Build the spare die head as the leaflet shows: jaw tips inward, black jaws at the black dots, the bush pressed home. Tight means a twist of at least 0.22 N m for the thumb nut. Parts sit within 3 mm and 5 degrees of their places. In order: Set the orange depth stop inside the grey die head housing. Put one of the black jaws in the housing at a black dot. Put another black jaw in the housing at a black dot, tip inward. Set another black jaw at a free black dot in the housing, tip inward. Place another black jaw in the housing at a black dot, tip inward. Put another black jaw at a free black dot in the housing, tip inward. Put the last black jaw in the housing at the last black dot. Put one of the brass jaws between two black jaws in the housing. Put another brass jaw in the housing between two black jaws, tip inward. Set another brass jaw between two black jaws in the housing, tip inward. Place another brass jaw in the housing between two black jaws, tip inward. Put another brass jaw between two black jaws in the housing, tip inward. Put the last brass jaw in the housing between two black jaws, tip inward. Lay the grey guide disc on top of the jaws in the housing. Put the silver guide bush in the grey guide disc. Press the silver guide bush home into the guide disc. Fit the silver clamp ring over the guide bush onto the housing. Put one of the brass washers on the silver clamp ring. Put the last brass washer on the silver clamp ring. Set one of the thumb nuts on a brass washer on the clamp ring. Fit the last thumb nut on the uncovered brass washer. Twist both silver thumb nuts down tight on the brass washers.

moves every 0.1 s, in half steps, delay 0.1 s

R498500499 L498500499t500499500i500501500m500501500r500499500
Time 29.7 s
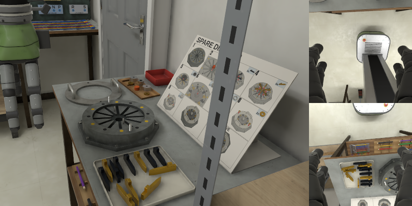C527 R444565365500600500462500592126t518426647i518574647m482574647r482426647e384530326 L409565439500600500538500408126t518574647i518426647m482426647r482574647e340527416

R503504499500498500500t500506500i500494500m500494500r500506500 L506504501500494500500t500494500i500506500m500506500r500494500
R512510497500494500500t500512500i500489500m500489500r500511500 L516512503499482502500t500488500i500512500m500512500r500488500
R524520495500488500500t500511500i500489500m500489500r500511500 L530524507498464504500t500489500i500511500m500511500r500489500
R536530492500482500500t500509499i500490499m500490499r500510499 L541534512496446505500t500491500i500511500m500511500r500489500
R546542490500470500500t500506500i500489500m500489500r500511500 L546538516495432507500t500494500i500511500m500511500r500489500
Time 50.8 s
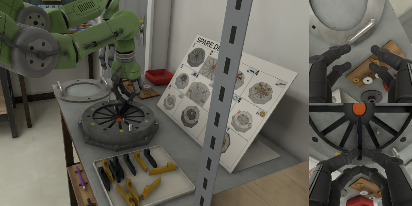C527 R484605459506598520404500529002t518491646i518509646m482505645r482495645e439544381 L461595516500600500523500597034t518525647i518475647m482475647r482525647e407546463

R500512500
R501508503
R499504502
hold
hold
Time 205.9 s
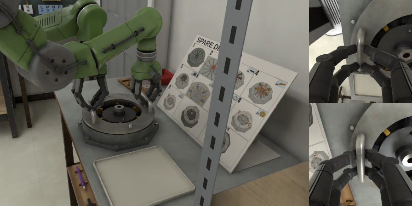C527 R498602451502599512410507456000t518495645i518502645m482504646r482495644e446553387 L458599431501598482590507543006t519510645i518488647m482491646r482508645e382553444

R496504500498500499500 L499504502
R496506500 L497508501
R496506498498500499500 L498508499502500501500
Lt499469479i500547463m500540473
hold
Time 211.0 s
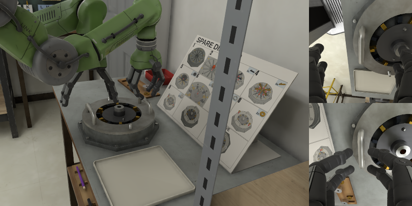C527 R498594451502599510411507456025t518480646i518521647m482520647r482480646e447550388 L458594431500598481590508544126t519574647i518427647m482426647r482574647e383552444

R512496477498508499500 L496500520500502500500t500487500i500511500m500512500r500488500
R526496457496518500500 L496498540501504498500t500489500i500511500m500512500r500489500
R536496437495530502500 L495498557503506499500t500492499i500510499m500511499r500489499
R547496423492544503500 L495500575503510499500t500495500i500510500m500511500r500489500
R555494415491552505500 L493500589503514499500t500496500i500511500m500512500r500489500
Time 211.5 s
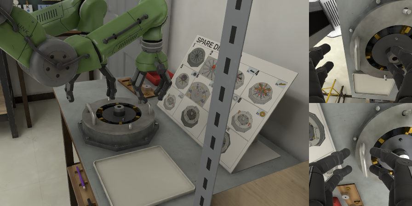C527 R505594440503600507404504472034t518475646i518525647m482525647r482475646e448550385 L457594442500598482591507540101t519559647i518442647m482443647r482558647e383551446

R555498415491550505500 L495498596505516498500t500495500i500512500m500512499r500488500
R552500422492544503500 L494498598505516498500t500493500i500511497m500512495r500489496
R539504443495530502500 L492500597505516498500t500492500i500511492m500512489r500488491
R521510463497516503500 L493500595505514498500t500491500i500513486m500513486r500487485
R508508482497508501500 L493498589505512498500t500491496i500512487m500511489r500489488
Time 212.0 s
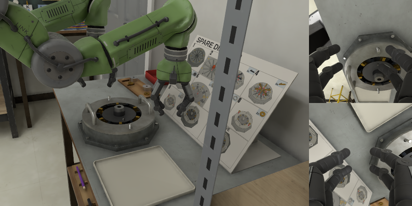C527 R518594420500600501401500510034t518475646i518525647m482525647r482475646e453549383 L456594468499599485596505526072t519549647i518461641m482463639r482538640e386548452

L494498578503510497500t500491492i500510492m500510495r500490493
R498500499 L494498558503506499500t500491489i500508497m500502498r500497498
L496498540503504499500t500488488i500503499m500504499r500496499
L496498520t500490492i500503500m500503500r500496500
L498498505t500492496i500502500m500503500
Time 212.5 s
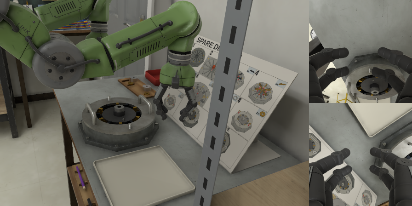C527 R519595419499600500401499512034t518475646i518525647m482525647r482475646e453549383 L455594485500599486598503520039t519530632i518474631m482474630r482526631e388546457

Lt500501501i500506498m500505498r500495498
Lt500500499i500501500m500501500r500499500
Lt500497498i500503499m500503499r500496499
Lt500491496i500509497m500509497r500491497 B502500494
Lt500497500i500498501m500499501r500501501 B505499479
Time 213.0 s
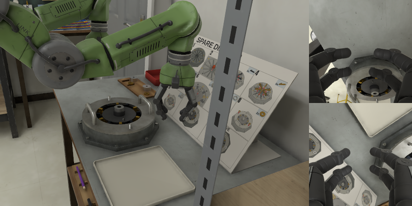C527 R519595418500600500401500513034t518475646i518525647m482525647r482475646e453549383 L455594485500599487598503519028t519524629i518480629m482480629r482520629e389546457

B510497461
Li500494502m500494502r500506502 B513496447
B515496439
B516496438
B515496443
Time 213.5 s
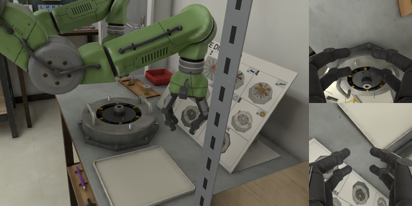C527 R527595398499600500404499529034t518475646i518525647m482525647r482475646e456549373 L475594474497599487600503502032t519524631i518476631m482476631r482524631e407546458

B511497454
B507498470
hold
hold
hold
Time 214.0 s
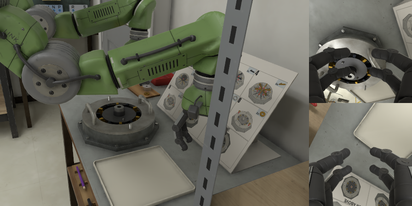C527 R531595383499600500409499541034t518475646i518525647m482525647r482475646e456549368 L488594465496599488599503490032t519524631i518476631m482476631r482524631e416546457

hold
hold
hold
hold
hold
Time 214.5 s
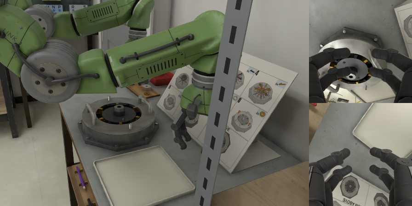C527 R531595383499600500409499540034t518475646i518525647m482525647r482475646e457549368 L488594465496599488599503490032t519524631i518476631m482476631r482524631e416546457

hold
hold
L502506510
L509514519500502500500
L512524536501504498500
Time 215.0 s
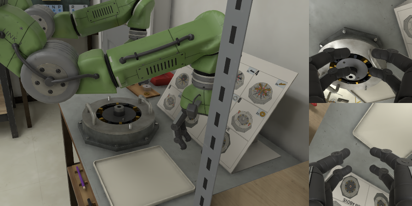C527 R530595383500600500409500541034t518475646i518525647m482525647r482475646e457549368 L489595467496599488599503490032t519524631i518476631m482476631r482524631e417546458

L512534551501508498500
L515544566501510498500
L519550576502512496500
L519552581502514495500
L519550581504514495500
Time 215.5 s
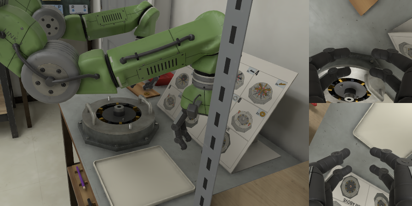C527 R530595383500600500409500540034t518475646i518525647m482525647r482475646e457549368 L494607485496599488598501480032t519524631i518476631m482476631r482524631e424546465

L517546571503510497500
L513540558502506496500
L508530541502504496500
L505520524
L500510509
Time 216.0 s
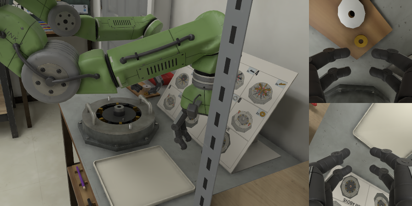C527 R531595383500600500409500540034t518475646i518525647m482525647r482475646e457549368 L497617499497599489597500474032t519524631i518476631m482476631r482524631e431544472

L499502502
hold
hold
hold
L497506501
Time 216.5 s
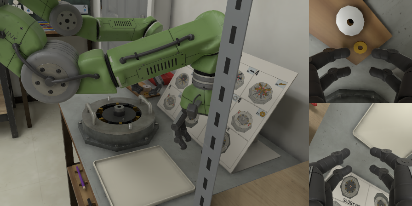C527 R530595383500600500409500540034t518475646i518525647m482525647r482475646e457549368 L498618499497599490597500474032t519524631i518476631m482476631r482524631e431544472

L497512501
L497514501501502498500
L497510501
L496506498
hold
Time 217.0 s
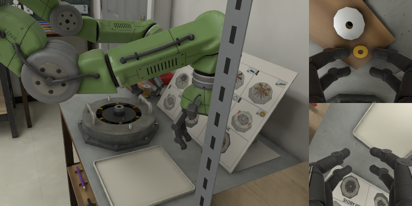C527 R530595383500600500409500540034t518475646i518525647m482525647r482475646e457549368 L498621500498600491596499474032t519524631i518476630m482476631r482524631e431544472

hold
L498502499
Lt500496500i500502501m500503500r500497500
Lt500494500i500504501m500505500r500495500
Lm500505500r500495500
Lt500497500i500505501m500505500r500495500
Li500504501m500505500r500495500
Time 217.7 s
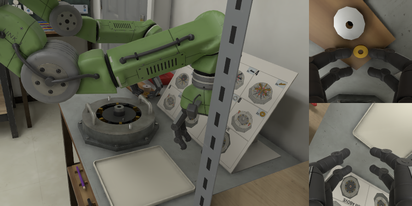C527 R530595383500600500409500540034t518475646i518525647m482525647r482475646e457549368 L498621500498600491596499474022t519518630i518480630m482481631r482519631e431544472

Lt500498500i500504501m500505500r500495500
Lt500498500i500505500m500505500r500495500
Lt500502500i500500501m500505500r500495500
Lt500502500m500505500r500495500
Li500499500m500505500r500495500
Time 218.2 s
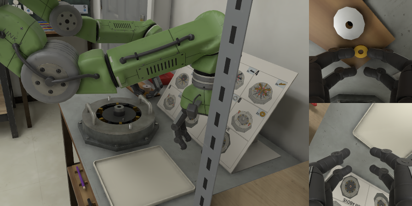C527 R530595383500600500409500540034t518475646i518525647m482525647r482475646e457549368 L498621500498600491596499474019t519518630i518483630m482488631r482512631e431544472

Lm500505500r500495500
Lm500505500r500495500
Lt500497500i500502500m500502499r500498499
Lt500494499i500506498m500505496r500495496
Lt500492497i500510496m500508494r500492494
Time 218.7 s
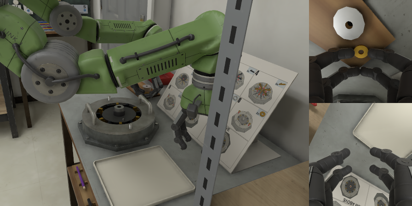C527 R530595383500600500409500540034t518475646i518525647m482525647r482475646e457549368 L498621500498600491596499474018t519517630i518483630m482493631r482507631e431544472

Lt500496499i500506498m500504498r500496498
L496500498i500507498
L496490498r500496498
L497474501m500504498
L499450502t500494498i500508497m500506497r500494497
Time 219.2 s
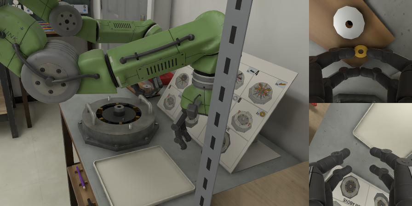C527 R530595383499600500409500540034t518475646i518525647m482525647r482475646e457549368 L498619500498600491596499473016t519516631i518484631m482494630r482506630e430544472

L497428497
L497412483t500493496i500510495m500508496r500492496
L494408464
L490432434t500492495i500512494m500509495r500491495
L487464407499502502500i500513493m500510494r500490494
